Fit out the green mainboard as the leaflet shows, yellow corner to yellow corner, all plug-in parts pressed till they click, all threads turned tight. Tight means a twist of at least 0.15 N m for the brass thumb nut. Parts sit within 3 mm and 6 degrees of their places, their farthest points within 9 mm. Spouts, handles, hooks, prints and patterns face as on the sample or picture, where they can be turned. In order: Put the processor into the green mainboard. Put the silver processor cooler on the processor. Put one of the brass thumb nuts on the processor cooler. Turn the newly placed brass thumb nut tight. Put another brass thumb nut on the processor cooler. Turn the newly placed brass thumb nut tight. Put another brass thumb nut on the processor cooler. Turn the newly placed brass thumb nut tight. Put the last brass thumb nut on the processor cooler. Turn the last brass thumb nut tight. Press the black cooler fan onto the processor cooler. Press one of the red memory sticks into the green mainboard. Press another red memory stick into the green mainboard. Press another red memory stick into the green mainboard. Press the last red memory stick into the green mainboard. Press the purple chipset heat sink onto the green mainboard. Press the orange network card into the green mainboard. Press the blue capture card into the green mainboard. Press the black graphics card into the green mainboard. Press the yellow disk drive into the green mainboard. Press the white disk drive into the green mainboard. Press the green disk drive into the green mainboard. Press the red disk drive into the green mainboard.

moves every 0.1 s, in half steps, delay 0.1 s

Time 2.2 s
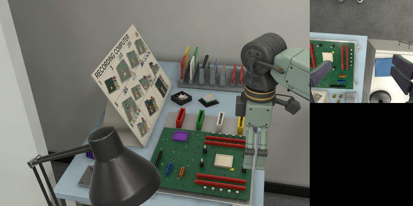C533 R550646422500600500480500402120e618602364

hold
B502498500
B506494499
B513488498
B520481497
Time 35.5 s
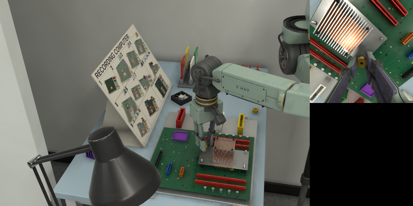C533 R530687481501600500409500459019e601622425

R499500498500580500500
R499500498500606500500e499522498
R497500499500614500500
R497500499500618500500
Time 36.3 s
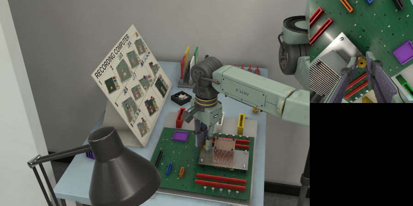C533 R530687481500600500444500583019e601628424

R498500501500618500500
R498500501500618500500
R498500501500618500500
R498500501500614500500
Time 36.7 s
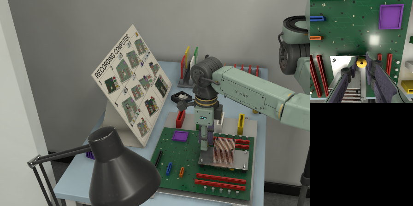C533 R530687481500600500538500592019e600631424

R498500501500594500500
R501500502500568500500e497514499
R501500502500538500500
hold
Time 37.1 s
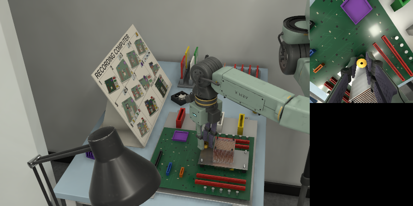C533 R530687481500600500585500553019e600633424

hold
R500500500500476500510
R500500500500450500508
R499500498500420500500
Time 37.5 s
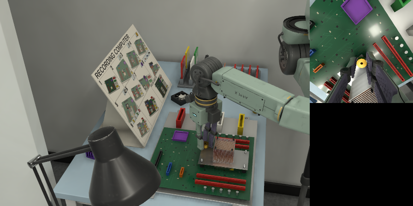C533 R530687481500600500579500561024e600634424

R500502500500398500500
R500500500500390500500
R502500499500386500500e502492499
R502500499501384502500
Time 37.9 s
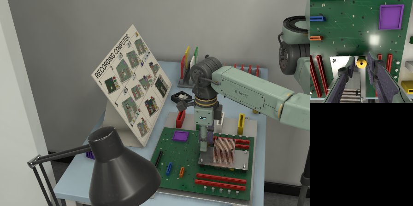C533 R530687481500600500517500599027e600631424

R500500500501388502500
R500500500500386500500
R500500500500386500500
R500500500500388500500
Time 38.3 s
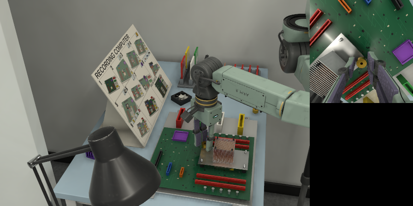C533 R530687481500600500438500578027e601629424

R500500500500390500500
R500500500500410500500
R501500502501440502486
R500500500500488500500
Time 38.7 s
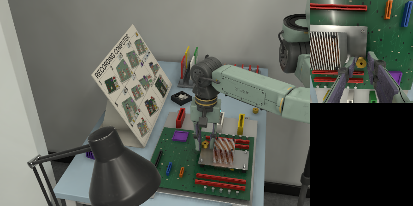C533 R530687481500600499403501523027e600625424

R500500500500536500500
R499500498500576500500e504516499
R499500498500602500500
R497500499500614500500
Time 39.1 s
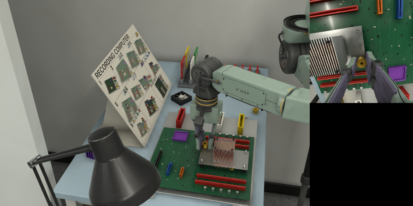C533 R530687481500600500412500548019e601626424

R497500499500616500493
R498498501500614500504
R498498501500612500500e499518498
R498498501500614500500
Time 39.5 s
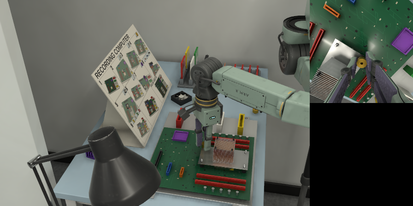C533 R530687481500600500478500598019e601629424

R498498501500616500500
R498498501500616500500
R498498501498612501500
R498498501498592501500
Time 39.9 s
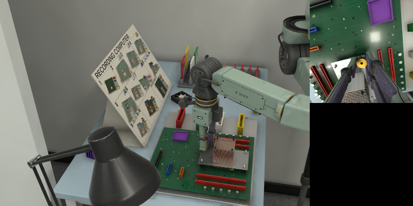C533 R530687481500600500550500587019e600632424

R498498501500562500510e497512499
R500498500500512500508
R500498500500464500500
R502500499500424500500
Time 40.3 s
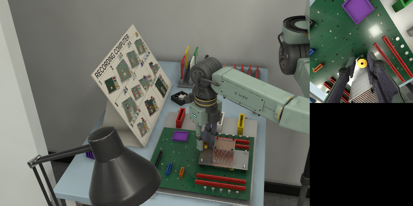C533 R530687481500600500579500561027e600634424

R500502500500400500500
R500500500500388500500
R500500500500386500500e502492499
R502500499500384500500
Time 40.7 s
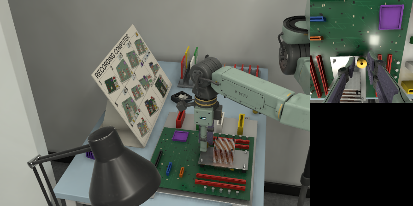C533 R530687481500600500517500598027e600631424

R502500499500386500500
R500500500500386500500
R500500500501388502500
R500500500500384500500e504490499
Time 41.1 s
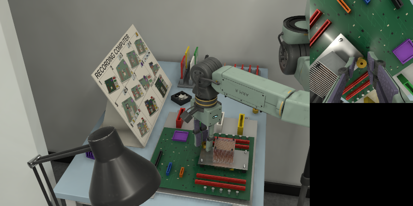C533 R530687481500600500438500578027e600628424

R501500502500392500500
R501500502500408500500
R500500500500438500486
R499500498500486500500
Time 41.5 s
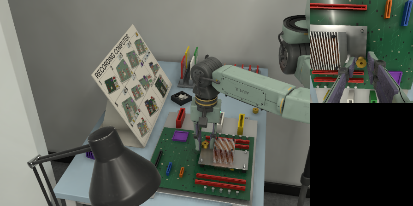C533 R530687481500600500402500518027e601626424

R500500500500536500500
R500500500500578500500
R500500500500602500500e501522497
R498500501500612500500
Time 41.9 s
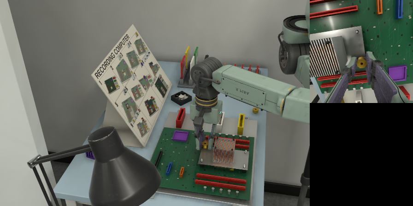C533 R530687481500600500408501540020e601626424

R498500501500614500500
R498500501500614500500
R498500501500614500500
R500500500500616500500e498516501
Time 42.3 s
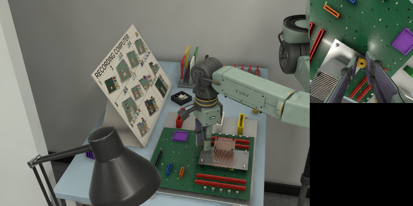C533 R530687481500600500479500598019e600629424

R500500500500614500500
R500500500500612500500
R500500500498610501500
R500500500498590501500
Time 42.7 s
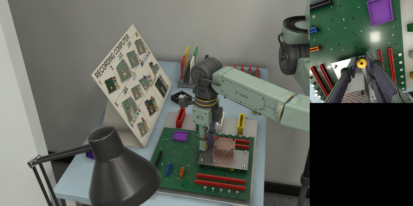C533 R530687481500600500559500581019e600632424

R500500500500562500510e496510500
R500500500500514500508
R500498500500464500500
R500498500498422501500
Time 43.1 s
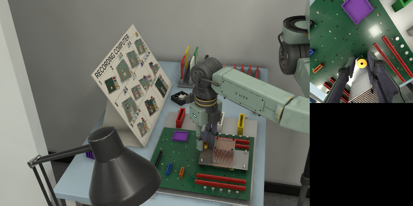C533 R530687481500600500582500557027e600634424

R500500500500398500500
R500502500500388500500
R501500497500388500500e504496499
R502500499500384500500
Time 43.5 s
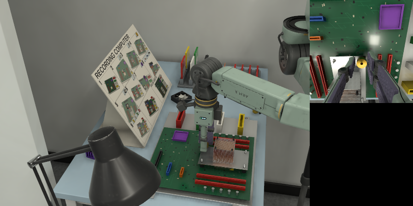C533 R530687481500600500518500598027e600631424

R500500500501384502500
R500500500500384500500
R500500500500388500500
R501500502500388500500
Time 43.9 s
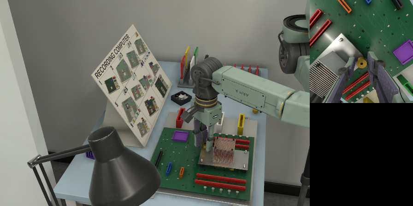C533 R530687480500600500446500584027e600629424

R501500502501388502500
R500500500501410502500
R500500500500436500500
R500498500500464500500
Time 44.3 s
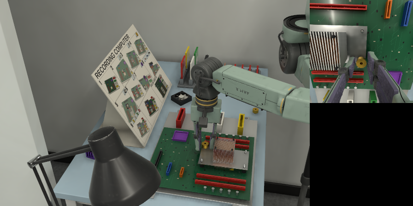C533 R530687481500600499402500518027e601626424

hold
hold
hold
R500502500500524500486
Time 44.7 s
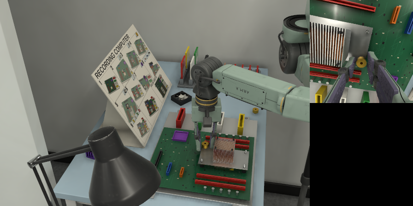C533 R530687481500600499400500507027e601625425

R500500500500550500500
R500500500500578500500e498516501
R499500498499602498500
R499500498499612498500
